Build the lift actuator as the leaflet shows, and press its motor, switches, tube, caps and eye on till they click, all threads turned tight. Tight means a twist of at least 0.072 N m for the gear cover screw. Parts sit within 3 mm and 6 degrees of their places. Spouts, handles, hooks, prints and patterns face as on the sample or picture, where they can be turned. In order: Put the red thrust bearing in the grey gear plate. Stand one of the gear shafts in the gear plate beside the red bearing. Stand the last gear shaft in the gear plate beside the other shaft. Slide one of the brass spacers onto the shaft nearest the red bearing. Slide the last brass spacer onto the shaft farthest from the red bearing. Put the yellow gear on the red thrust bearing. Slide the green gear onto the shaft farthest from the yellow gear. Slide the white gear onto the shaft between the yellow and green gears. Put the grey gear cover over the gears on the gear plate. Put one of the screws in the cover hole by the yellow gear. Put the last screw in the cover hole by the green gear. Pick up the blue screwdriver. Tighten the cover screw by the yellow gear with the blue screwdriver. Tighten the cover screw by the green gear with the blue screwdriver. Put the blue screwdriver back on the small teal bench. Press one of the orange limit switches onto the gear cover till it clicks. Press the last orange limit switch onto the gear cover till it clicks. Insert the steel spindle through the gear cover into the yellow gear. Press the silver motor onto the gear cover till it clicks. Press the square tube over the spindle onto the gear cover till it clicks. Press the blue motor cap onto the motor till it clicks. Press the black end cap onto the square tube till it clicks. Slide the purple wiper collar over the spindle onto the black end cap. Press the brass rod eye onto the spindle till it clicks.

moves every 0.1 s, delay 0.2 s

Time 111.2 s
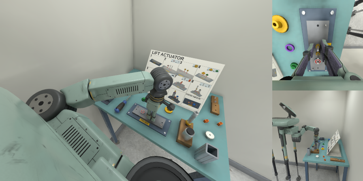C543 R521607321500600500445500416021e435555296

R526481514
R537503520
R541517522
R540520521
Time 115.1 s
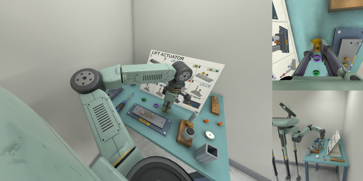C543 R544608336500600500446500416018e455550316

R456476492
R457477492
R457479492
R460485493
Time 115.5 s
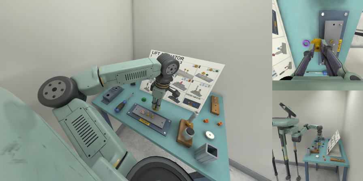C543 R526598333500600501446501416018e442549302

R472502495
R484519497
R494524499
R499519500e497506498
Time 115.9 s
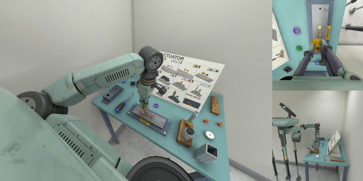C543 R510593330500600500446500416018e432551289

R500511500
R500504500
hold
hold
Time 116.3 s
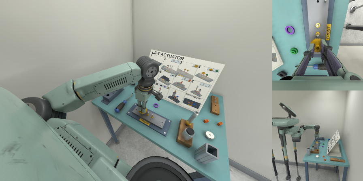C543 R509601330500600500446500416018e430555288

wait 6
R500501500
R500502500
R500503500
R500504500
